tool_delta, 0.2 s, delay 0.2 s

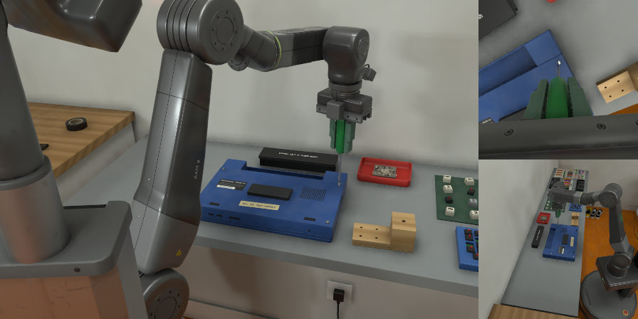R 207 468 922, 0 100 0, 74 0 -68, 24. Base. Camera 1438, -3 47 88, 100 5 0

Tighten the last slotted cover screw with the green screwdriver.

R500501499500500392476 B500500500
